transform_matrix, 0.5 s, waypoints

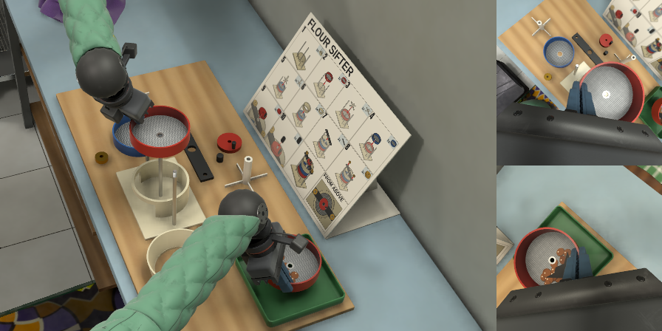R 948 -14 75, 47 -9 -88, -19 -98 0, 2. L 637 267 227, 23 41 -88, 86 -51 -1, 2. Base. Camera 779 -906 1369, 5 68 -73, 100 0 7
right matrix: 0.865 -0.190 0.465 0.948 -0.167 -0.982 -0.090 -0.014 0.474 0.000 -0.881 0.075; gripper: 0.002
left matrix: 0.458 0.859 0.231 0.637 0.756 -0.512 0.407 0.267 0.468 -0.012 -0.884 0.227; gripper: 0.002
base: 0.000 0.000 0.000

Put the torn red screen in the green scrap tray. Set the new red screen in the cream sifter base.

right matrix: 0.864 -0.197 0.463 0.948 -0.177 -0.980 -0.088 -0.014 0.472 -0.006 -0.882 0.075; gripper: 0.000
left matrix: 0.451 0.859 0.242 0.638 0.760 -0.512 0.401 0.267 0.469 0.003 -0.883 0.218; gripper: 0.000
base: 0.000 0.000 0.001
